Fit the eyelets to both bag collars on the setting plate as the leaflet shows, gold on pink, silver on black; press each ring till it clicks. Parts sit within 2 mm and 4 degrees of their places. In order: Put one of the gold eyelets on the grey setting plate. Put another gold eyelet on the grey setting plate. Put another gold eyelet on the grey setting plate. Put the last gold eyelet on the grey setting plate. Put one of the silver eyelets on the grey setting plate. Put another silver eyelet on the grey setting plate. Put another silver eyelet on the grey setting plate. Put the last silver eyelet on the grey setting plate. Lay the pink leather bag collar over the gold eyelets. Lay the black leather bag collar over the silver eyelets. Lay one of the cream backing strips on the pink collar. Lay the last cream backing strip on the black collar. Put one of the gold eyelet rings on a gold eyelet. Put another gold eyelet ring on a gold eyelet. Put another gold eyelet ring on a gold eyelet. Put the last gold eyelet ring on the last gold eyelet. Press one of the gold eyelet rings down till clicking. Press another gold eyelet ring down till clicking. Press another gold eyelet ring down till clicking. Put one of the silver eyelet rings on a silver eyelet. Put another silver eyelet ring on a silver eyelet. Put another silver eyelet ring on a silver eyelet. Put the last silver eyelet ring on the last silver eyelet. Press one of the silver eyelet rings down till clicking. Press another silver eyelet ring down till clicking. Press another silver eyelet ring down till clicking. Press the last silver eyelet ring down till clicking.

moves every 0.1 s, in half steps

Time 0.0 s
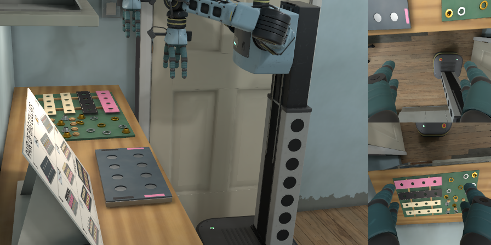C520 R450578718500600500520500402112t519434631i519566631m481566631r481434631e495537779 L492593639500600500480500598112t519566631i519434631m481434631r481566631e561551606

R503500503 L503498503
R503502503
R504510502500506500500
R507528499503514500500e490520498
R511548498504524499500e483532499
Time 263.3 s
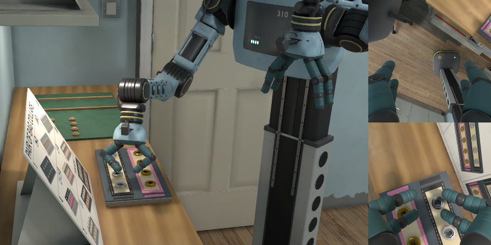C520 R465640539497591458400500508035t519474611i519525611m481525611r481474611e494600633 L558569501500600500429500570112t519566631i519434631m481434631r481566631e633527512

Rt500476520i500526520m500526520r500474520
Rt500468519i500535519m500535519r500465519
Rt500470510i500530511m500530511r500470511
Ri500517503m500517504r500483504
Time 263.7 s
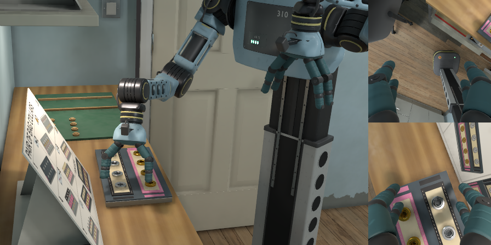C520 R465640539497591458400500508105t519439632i519560632m481560631r481440631e494600633 L558569501500600500429500570112t519566631i519434631m481434631r481566631e633527512

Rt500492499i500509499m500509500r500491500
Ri500504500
Ri500503500
Rt500512500i500488500m500488500r500512500
Ri500488500
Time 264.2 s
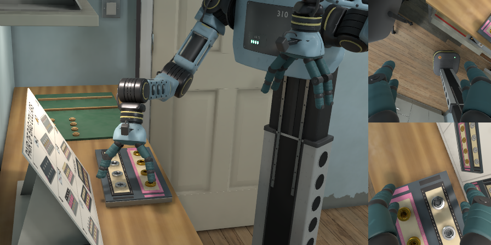C520 R465640539497591458400500508111t519437631i519564632m481564631r481436631e494600633 L558569501500600500429500570112t519566631i519434631m481434631r481566631e633527512

Rt500512500i500489500m500488500r500511500
Rt500511499i500490499m500489499r500510499
Rt500511500i500489500m500489500r500511500
Rt500512500i500489500m500489500r500511500
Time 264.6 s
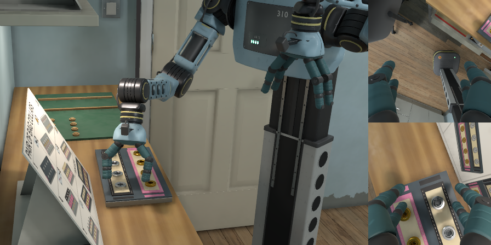C520 R465640539497591458400500508079t519453631i519549631m481548631r481451631e494600633 L558569501500600500429500570112t519566631i519434631m481434631r481566631e633527512

Rt500513500i500489500m500488500r500512500
Rt500512500i500489500m500488500r500512500
Rt500512500i500489500m500488500r500511500
Rt500512500i500489500m500488500r500512500
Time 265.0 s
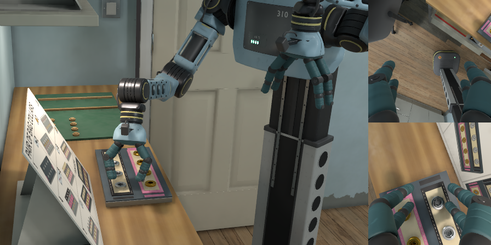C520 R465640539497591458400500508052t519468631i519537631m481535631r481464631e494600633 L558569501500600500429500570112t519566631i519434631m481434631r481566631e633527512

Rt500512500i500488500m500488500r500512500
Rt500512500i500488500m500488500r500512500
Rt500510500i500487500m500487500r500513500
Rt500505500i500488500m500492500r500511500
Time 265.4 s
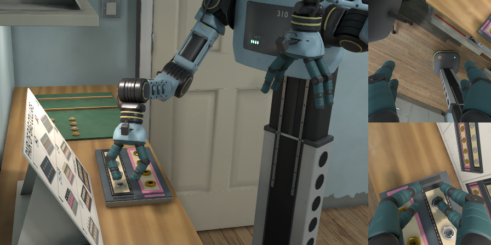C520 R465640539497591458400500508025t519482631i519523632m481521631r481478631e494600633 L558569501500600500429500570112t519566631i519434631m481434631r481566631e633527512

Rt500503500i500494500m500494500r500506500
Ri500497499m500498499r500502499
Rt500507498i500492497m500491497r500508497
Rt500501500i500497500m500498500r500502500
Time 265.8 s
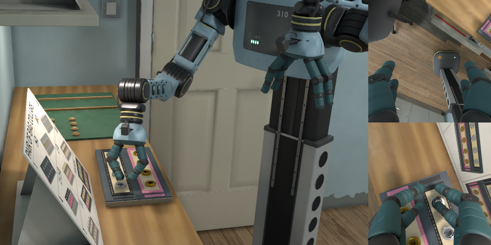C520 R465640539497591458400500508013t519486631i519516631m481515631r481485631e494600633 L558569501500600500429500570112t519566631i519434631m481434631r481566631e633527512

R500498503500502500500
R497498503500506500500
R494498503500510500500i500501500
R491500503500512500500
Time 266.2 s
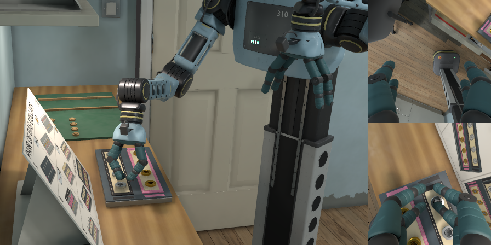C520 R465640539496591458401500511011t519486631i519514631m481514631r481486631e494600633 L558569501500600500429500570112t519566631i519434631m481434631r481566631e633527512

R490500504500512500500
R490498504500512500500
R490498504500510500500
R491498505500510500500
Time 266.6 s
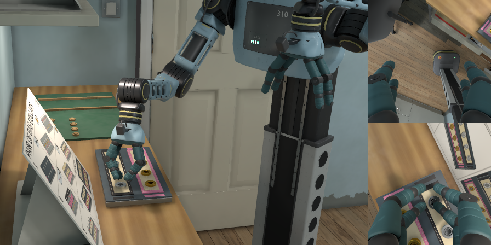C520 R463640539493591459402500518012t519486631i519514631m481514631r481486631e494600633 L558569501500600500429500570112t519566631i519434631m481434631r481566631e633527512

R490498504500510500500
R491498503500512500500
R491500503500512500500
R491498503499512501500
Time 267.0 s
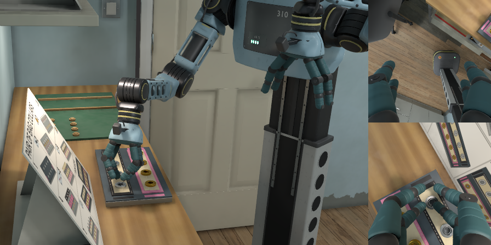C520 R461640539490591460403501524012t519486631i519514631m481514631r481486631e494600632 L558569501500600500429500570112t519566631i519434631m481434631r481566631e633527512

R493498504499510501500
hold
hold
hold
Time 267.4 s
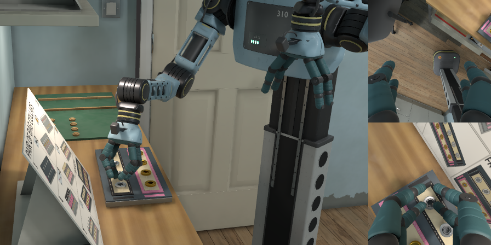C520 R460640539488591460404500529012t519486631i519514631m481514631r481486631e495601632 L558569501500600500429500570112t519566631i519434631m481434631r481566631e633527512

R500508503
R499514501
R500518503
R500516503
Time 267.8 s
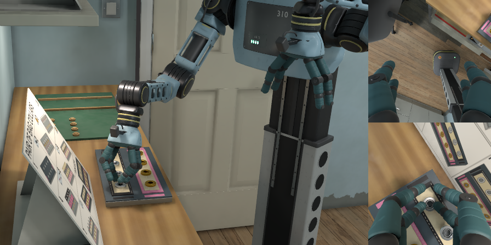C520 R460643539488591460404500529012t519486631i519514631m481514631r481486631e495601632 L558569501500600500429500570112t519566631i519434631m481434631r481566631e633527512

R500516503
R500518503
R500518503
R500524503
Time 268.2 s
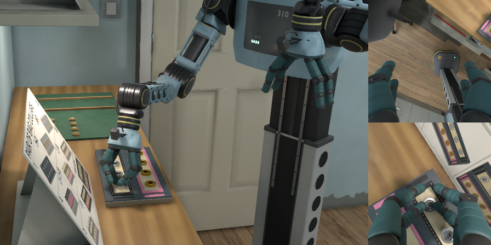C520 R460644539488590459404500528012t519486631i519514631m481514631r481486631e495601632 L558569501500600500429500570112t519566631i519434631m481434631r481566631e633526512

R500528503
R500528503
Rr500499501
hold
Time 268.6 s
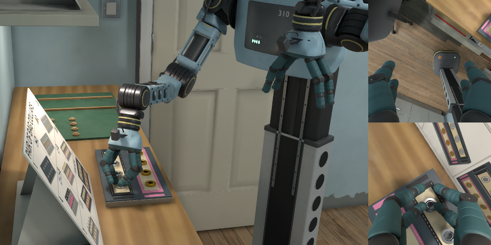C520 R460644539488591459404500528012t519486631i519514631m481515630r481487630e495601632 L558569501500600500429500570112t519566631i519434631m481434631r481566631e632526512

R497502500500500500500t500499500r500498501
Rr500497502
hold
Rm500500501
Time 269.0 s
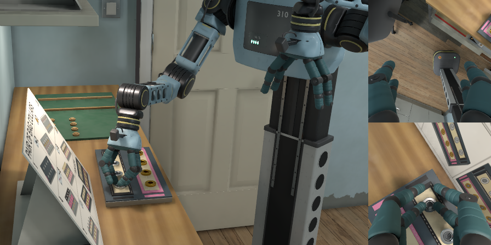C520 R460644539488591460404499528013t519485631i519514631m481514631r481486631e495601631 L557569501500600500429500570112t519566631i519434631m481434631r481566631e632527512

hold
R500502503
R500498503
R500486506499500499500r500497501
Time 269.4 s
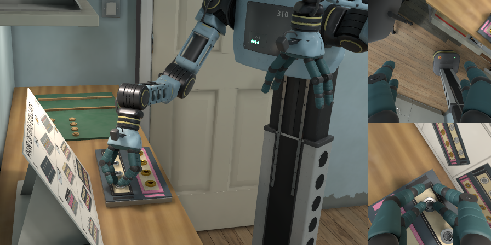C520 R460644539488591460404500528013t519485631i519514631m481514631r481485631e495601632 L558569501500600500429500570112t519566631i519434631m481434631r481566631e632527512

R501474507m500501501 L500500503
R501474507m500501500r500499500
Rr500501499
Rm500500499
